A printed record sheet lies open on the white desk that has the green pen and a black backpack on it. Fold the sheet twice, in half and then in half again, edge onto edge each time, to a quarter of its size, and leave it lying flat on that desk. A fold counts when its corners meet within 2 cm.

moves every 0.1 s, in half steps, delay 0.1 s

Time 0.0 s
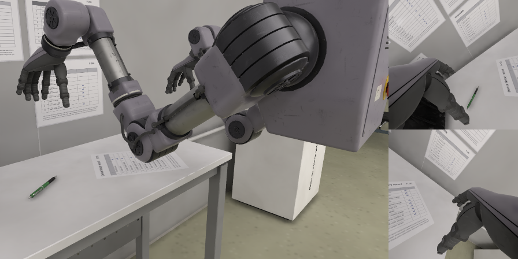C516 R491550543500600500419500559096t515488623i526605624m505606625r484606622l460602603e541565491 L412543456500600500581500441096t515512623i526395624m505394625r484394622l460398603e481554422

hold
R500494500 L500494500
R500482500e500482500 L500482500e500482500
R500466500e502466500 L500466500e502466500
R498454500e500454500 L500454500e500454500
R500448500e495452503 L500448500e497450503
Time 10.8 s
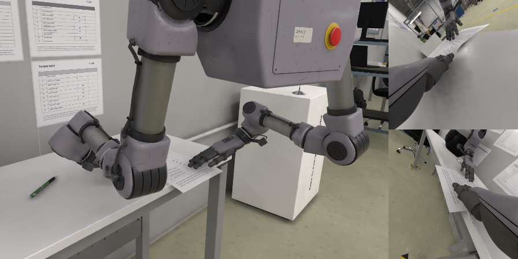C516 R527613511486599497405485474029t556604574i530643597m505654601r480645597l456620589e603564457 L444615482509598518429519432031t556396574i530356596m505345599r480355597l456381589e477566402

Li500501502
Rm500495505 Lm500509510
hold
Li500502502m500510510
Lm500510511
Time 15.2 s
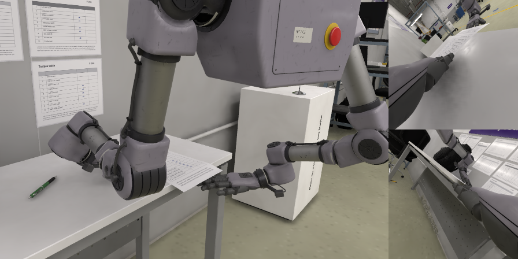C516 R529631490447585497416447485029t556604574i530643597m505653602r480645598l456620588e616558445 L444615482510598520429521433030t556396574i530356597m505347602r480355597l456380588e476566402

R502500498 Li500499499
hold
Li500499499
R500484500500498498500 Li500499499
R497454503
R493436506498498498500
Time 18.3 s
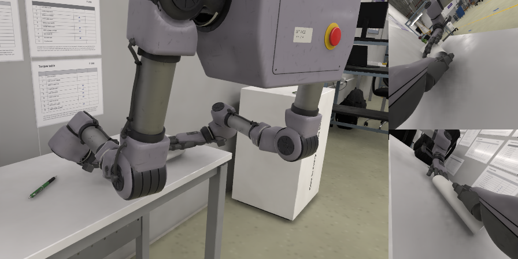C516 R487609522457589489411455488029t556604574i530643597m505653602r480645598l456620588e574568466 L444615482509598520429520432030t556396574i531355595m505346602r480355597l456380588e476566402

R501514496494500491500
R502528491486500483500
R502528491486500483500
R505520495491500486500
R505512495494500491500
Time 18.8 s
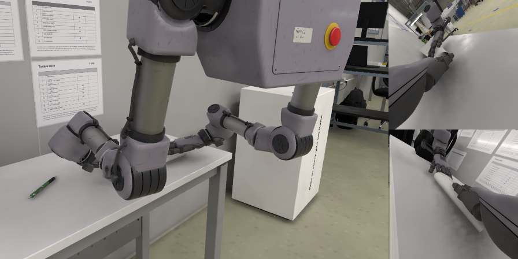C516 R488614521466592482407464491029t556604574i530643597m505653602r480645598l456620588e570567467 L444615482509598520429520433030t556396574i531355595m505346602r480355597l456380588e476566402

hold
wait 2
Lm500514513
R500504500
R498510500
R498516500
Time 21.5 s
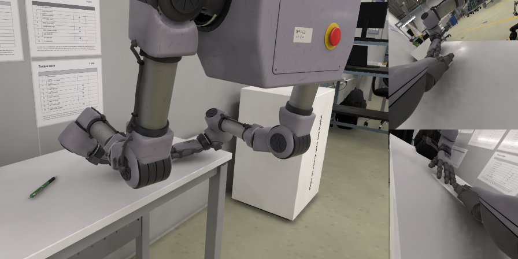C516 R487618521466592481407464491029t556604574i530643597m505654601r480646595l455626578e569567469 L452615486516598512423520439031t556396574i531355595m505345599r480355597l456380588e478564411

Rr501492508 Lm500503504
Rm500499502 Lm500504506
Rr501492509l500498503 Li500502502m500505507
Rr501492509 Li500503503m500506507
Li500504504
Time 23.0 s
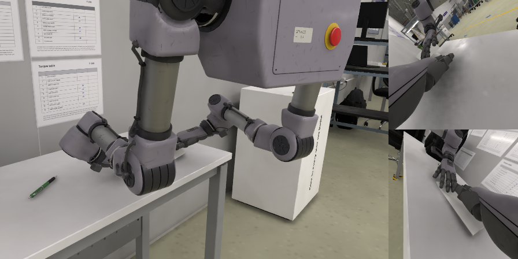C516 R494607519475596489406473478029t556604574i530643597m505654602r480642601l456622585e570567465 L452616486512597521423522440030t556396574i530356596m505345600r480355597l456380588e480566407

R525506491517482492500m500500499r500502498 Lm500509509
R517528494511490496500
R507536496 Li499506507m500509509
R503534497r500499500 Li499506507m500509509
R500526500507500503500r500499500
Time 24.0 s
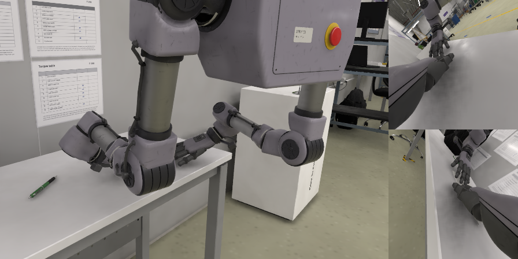C516 R501615523476596511408481466031t556604574i531645594m505655600r480642601l456622585e574568459 L452615486512597521424523439029t556396574i530357597m505347601r480355597l456380588e480566407

R532502544m500498502r500499500
R532502544i499496505m500498502
R532502546i499496505m500497503r500503496 Li499505506
R534502546i499495506 Lm500508508
R534502546 Lm500509509
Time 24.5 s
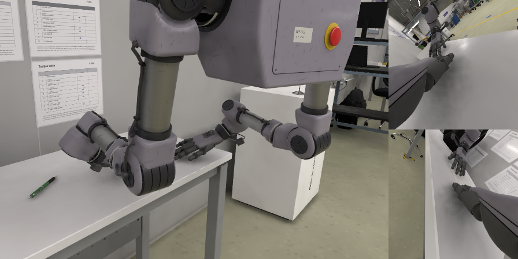C516 R509615535475596511408480465031t556604574i531645595m505654601r480641603l456622585e584567472 L452615486512597521424523440029t556396574i530357597m505346602r480355597l456380588e480566407

R534502546i499495506
R526504537i499495506
R514504517i499494506
Ri499494507r500499501
Rr500503496
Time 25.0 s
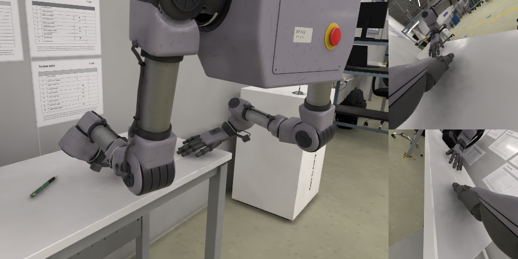C516 R514615543475596511408480465030t556604574i530644595m505653602r480642601l456622585e590564481 L452615486512597521424523440029t556396574i530357597m505346602r480355597l456380588e480566407

Ri499494507
Ri499493507
R502496500
R504482499i499493508 Lm500510509
R494466499499498496500m500501500 Li499505506
R473452498497494495500i500499501m500501499
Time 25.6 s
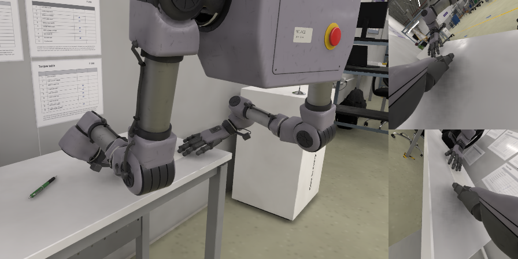C516 R515612543476596511408481465026t556604574i530639602m505652603r480642601l456622585e590564481 L452615486512597521424523440029t556396574i530357597m505347602r480355597l456380588e480566407

R449458499492488493500i500504496m500501499
R430478499490484492500i501505494
R422492498490482490500m500499500 Li499505505
R421494496490482490500
R423500496490482490500i500501499m500499500 Lm500509510
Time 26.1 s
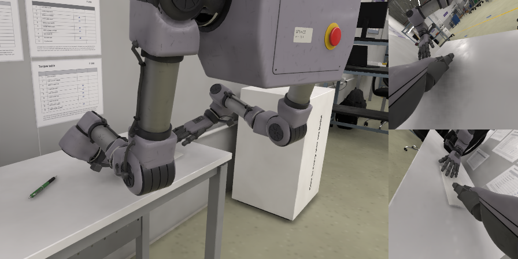C516 R499605542482598501412484455027t556604574i530642598m505649607r480642601l456622585e571563486 L452615486512597521424523440029t556396574i530357597m505347602r480355597l456379588e480566407

R425510496490482490500m500505494
R440520497492486491500
R469530498495492497500
R495534497 L501502494487500507500
R502532498500500500500m500499500r500499500 L501488494473502508500
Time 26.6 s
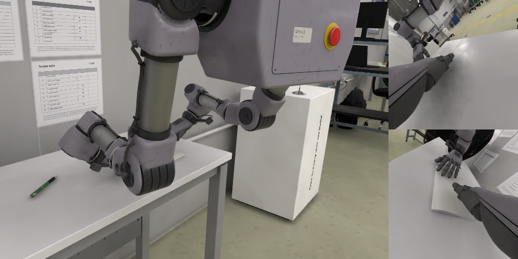C516 R484610542488599492418486445028t556604574i530643597m505651606r480642601l456622585e550556494 L451615486512597520424522440029t556396574i530357597m505346602r480355597l456379587e480566407

R511522494500502500500r500503496 L498484490471502508500
R532512485500506500500m500501499 L497492486
R552510475502510498500m500501498r499505494 L498502482i500501500m500508508
R558508467502512498500m500500499r500504495 L500506480495502503500i500497496m500507507
R554504468502510498500m500500498r500503496 L500506480i501496495m500507506
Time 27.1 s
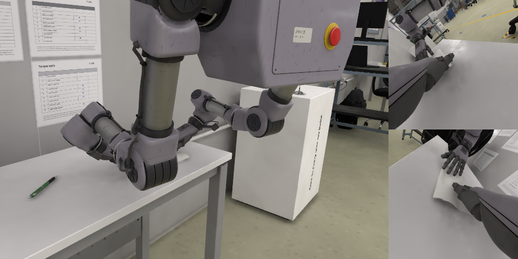C516 R491613538487599493415485449030t556604574i530643597m505654602r480643600l456622585e555559490 L451612484510599508422513438026t556396574i530362602m505348604r480355597l456379587e481565411

R551504469499508496500m500500498r500500499 L498506482m500507506
R553504468499508496500m500500498r500499500 L498506482i500498499m500506506
R552504466500510498500m500500497 L496506482497502503500i500499500
R552506464502510498500m500501496 L498506482
R550506465502508498500m500501496r500504494 L498504482497502503500
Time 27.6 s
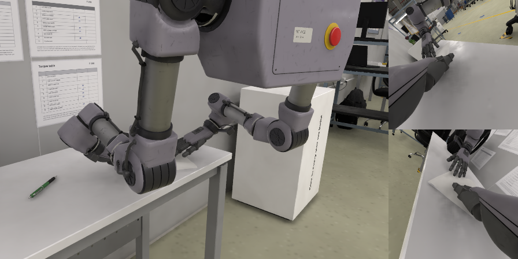C516 R504613530486599494411485458029t556604574i530643597m505654602r480642601l456622585e571565479 L450612480509599508422512439029t556396574i530357597m505347602r480355597l456379587e481566408

R549504463499508496500m500500501r500500498 L501504484497502503500m500506507
R549504461499508496500m500500502r500504493 L503504487497504503500
R545502460500508498500m500499503r500501496 L509504492m500506506
R545502460500508498500r500501496 L512506497
R545502460500508498500m500498503r500501497 L515506501497502503500
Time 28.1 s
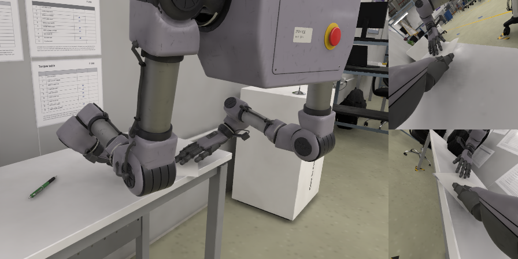C516 R515614521486599495407486465030t556604574i530643597m505655600r480644598l456622585e586567468 L451612478509599508421512441029t556396574i530357597m505347603r480355597l456379587e481566406

R543502460500508498500r500501500 L515506503497504503500
R540500459500508500500m500497503 L515504503m500505505
R540500457500508500500 L515504503
R532504467493506497500m500497503 L513506501
R517506484484500493500m500497503
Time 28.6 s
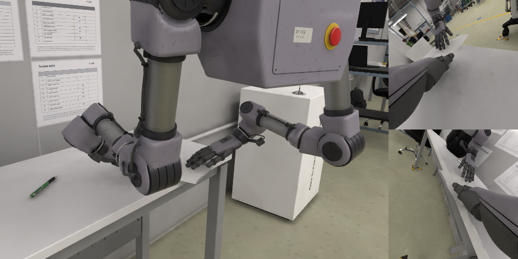C516 R526613510486599496405485472030t556604574i530643597m505655600r480645597l456622585e600565457 L454612480510599507420512442029t556396574i530357597m505347603r480355597l456379587e483566408

R505506497482498492500m500496505 L502496500m500505505
R502504500m500495506r500499501 L500480500
Rm500494507 L503476495496504499500
Rr500497503 L504486489494512491500m500498499
Rm500493507 L503494485493516487500m500496496
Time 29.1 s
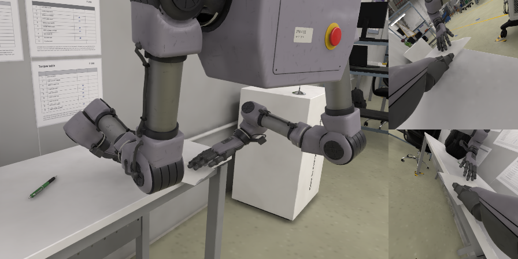C516 R527614509488598487405485474030t556604574i530643597m505655599r480646595l456622585e602565459 L455609479511599505418512444027t556396574i530357597m505352607r480355597l456379587e484566409

Rm500493508r500497503 L504498483493518485500m500496496
Rr500497503 L503500487496514489500
Rm500493508r500498503
Rr500498504 L502500498498502498500
hold
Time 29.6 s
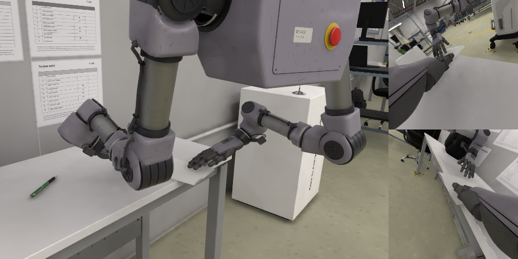C516 R527614509488598487405484474030t556604574i530643597m505655600r480645597l456622585e602564459 L456608476520598500414517453029t556396574i530357597m505347602r480355597l456379587e479565411

Rm500492508
Rr500498502
Rm500492508
Rm500492508
Rm500492509r500497503
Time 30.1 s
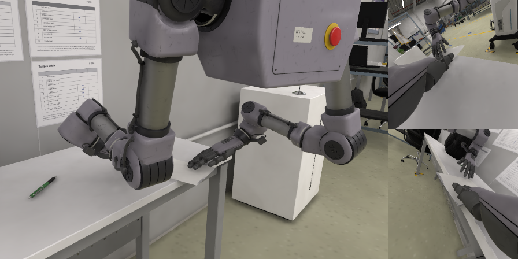C516 R527613509487598487405484474030t556604574i530643597m505654601r480645597l456622585e602564459 L456608476520598499413517453029t556396574i530357597m505347602r480355597l456379587e479565411

hold
L507508492500490500500
L514522481500476500500
Rr500497503 L513532477500474500500
Rm500492509 L505532485
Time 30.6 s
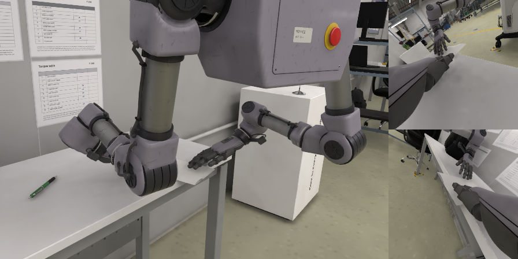C516 R527613509487598486405484473030t556604574i530643597m505654601r480644598l456622585e602564459 L458611473520598501419517443029t556396574i530357597m505347602r480355597l456379587e481566407

R502498500 L499524496
R502482500m500491509 L500514498500500500500
R502478491498498502500r500499501 L502508498r500503503
R497488476493496516500m500496503r500502498 Lm500504505r500504504
R494498464491496526500m500505495r500503497 Lm500505506r501504505
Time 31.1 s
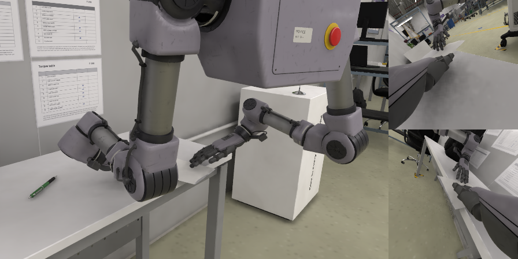C516 R527610507485598485406481473025t556604574i530643597m505645610r480642600l456622585e604564460 L458615473521598503421519441031t556396574i530357597m505344598r480353594l456379587e482567403

R493500459490496531500m500508492 Lr501505505
R508504449492496530500 Lm500506506r501505506
R529512434499498525500 Lm500506507
R547520422505500522500 Lm500506507r501505506
R554522419506500519500 Lm500506507r501505506
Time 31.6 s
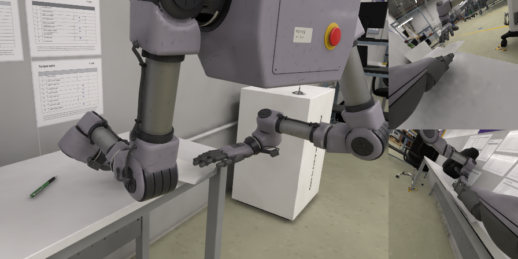C516 R529611493462590480414457471029t556604574i530643597m505653603r480645597l456622585e616559455 L458615473521598504421520441030t556396574i530357597m505345600r480354596l456379587e482567402

R555526423508500519500 Lm500507507l500498497
R548534430508500517500 Lm500507508r501506507l500499498
R537554445504500511500 Lm500507508
R517576474 Lm500507508
R486574501
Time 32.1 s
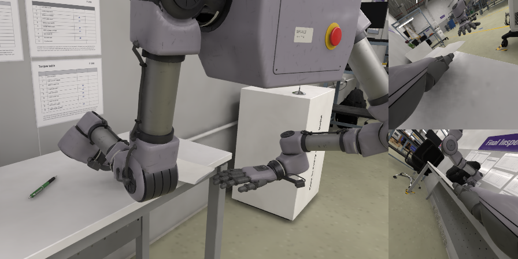C516 R540622475449585486421447469029t556604574i530643597m505653602r480645597l456622585e629549443 L458614473522598504422520441030t556396574i530357597m505346601r480355597l456380588e482567402

R453552520 Lr501506507
R431522531 L499508496m500508508
R418504538
R433496531
R468496515 Lr501506506
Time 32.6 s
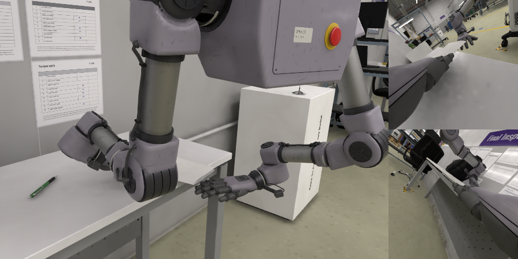C516 R525631482449585485421447468029t556604574i530643597m505653602r480645597l456622585e611560445 L458614473522597505422520441029t556396574i530357597m505346601r480355597l456380588e482567402

hold
hold
Lm500507508r501506506
R500500500
R497486497
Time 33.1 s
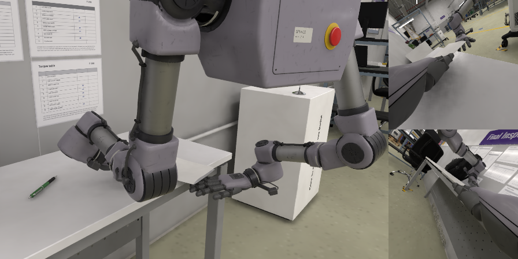C516 R523631483449585485421447468029t556604574i530643597m505653602r480645597l456622585e607562445 L458614473522597505422521441029t556396574i530357597m505347602r480356598l456380588e482567402

R492460493500502500500
R490444494 Lr501505505
R489440498500500498500
R487442505499500496500
R482446510497500497500
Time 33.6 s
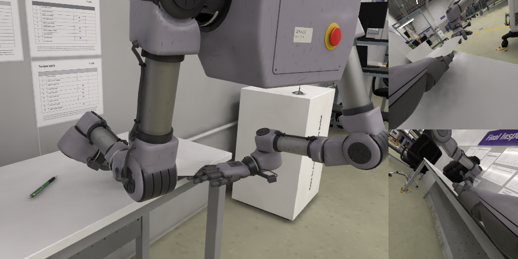C516 R521619483450586486420449469029t556604574i530643597m505653602r480645597l456622585e609560441 L458614473522597505422521441029t556396574i530357597m505347602r480356598l456380588e481567402

R474450514497500497500 Lm500507507
R469454517497500497500
R463460520497500497500 Lr501504505
R459466521499500496500
R465476518499500496500
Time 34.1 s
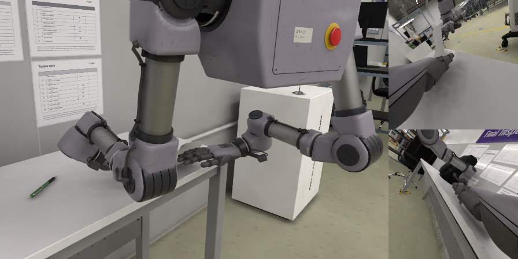C516 R513606487453587484418451470029t556604574i530643597m505653602r480645597l456622585e603562442 L458614473522597505422521441029t556396574i530357597m505347602r480356598l456380588e481567402

R483490508
R498498500
hold
hold
Lr501505505
R493498504 Lm500508508
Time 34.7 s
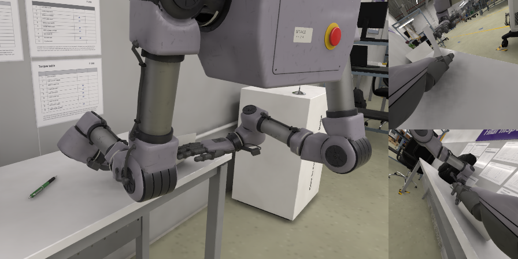C516 R509604489455588484418452470029t556604574i530643597m505653602r480645597l456622585e597564442 L458614473522597505422521441029t556396574i530357597m505347602r480355598l456380588e481567402

R478494513500500498500
R467494519497500497500 Lr501504504
R463498520497500495500 Lm500507507
R467508517
R472520514499500494500
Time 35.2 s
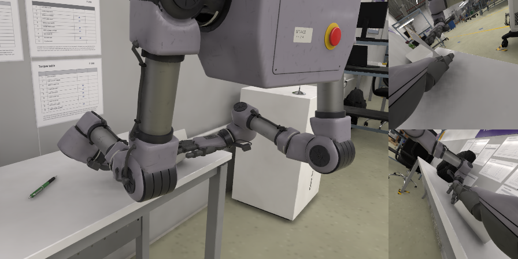C516 R502603493457588482416453471029t556604574i530643597m505653602r480645597l456622585e588566445 L458614473522597505422521441029t556396574i530357597m505347602r480356598l456380588e481567402

R478528513
R484534512498500498500
R492528510
R499514504
hold
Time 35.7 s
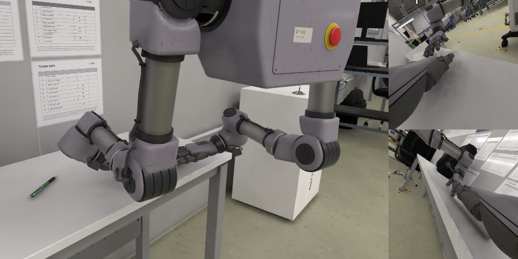C516 R497610497459589481415455472029t556604574i530643597m505653602r480645597l456622585e581567449 L458614473522597505422520441029t556396574i530357597m505347602r480356597l456380588e482567402

Lm500507508
hold
R500500500497496497500
R499500506490486490500 Lm500508508
R499498513483480487500
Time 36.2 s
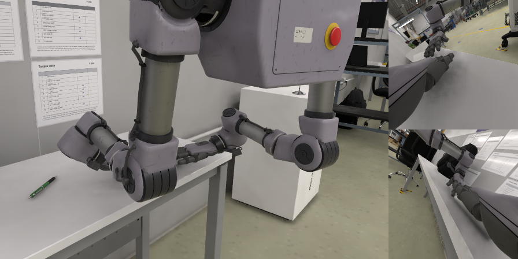C516 R498611496461589478415456470029t556604574i530643597m505653602r480645597l456622585e581568450 L458614473522597505422520441029t556396574i530357597m505346602r480356597l456380588e481567402

R501496512483478485500
R502498510483478485500
R500500510481478488500 Lm500508508
R500498508486482491500 Lr501503505
hold
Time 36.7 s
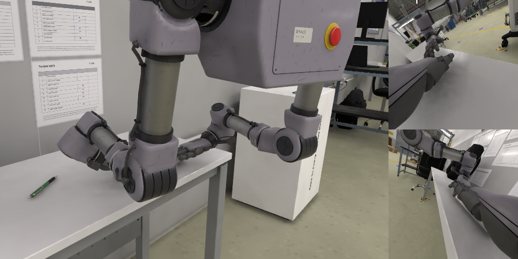C516 R498610499478588457418460460029t556604574i530643597m505653602r480645597l456622585e573568465 L458614473522597505422520441029t556396574i530357597m505347602r480356598l456380588e482567402

R502500498
R502502498500500498500 Lr500503503
Lr500502502
R500500500 Lr500503503
Lm500508509r501504504
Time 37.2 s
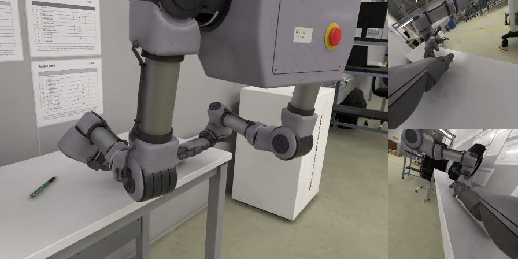C516 R498610499481588456418461459029t556604574i530643597m505653602r480645597l456622585e570567467 L458614473522597505422520441029t556396574i530357597m505346601r480355597l456380588e481567402

R502500500498498498500
R503498503488494492500
R504494507477488487500
R504494509471486482500
R504494509471484482500
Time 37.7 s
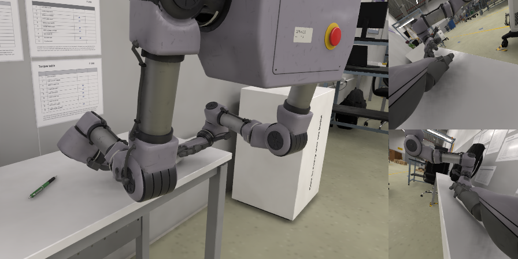C516 R499609500490583445418462458029t556604574i530643597m505653602r480645597l456622585e568566472 L458614473522597505422521441029t556396574i530357597m505346602r480355597l456380588e481567402

R506494509471484482500
R506496509473486481500
R505506505481490488500 Lm500509509
R504516501490496494500l500500501
R503514497
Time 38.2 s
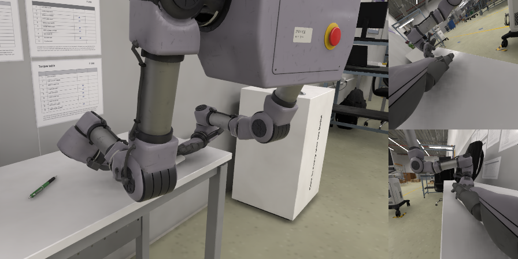C516 R500608501508569428417464457029t556604574i530643597m505653602r480645597l456622584e559562485 L458614473522597505422521441029t556396574i530357597m505346602r480356598l456380588e481567402

hold
Rl501497503
hold
hold
R502494500
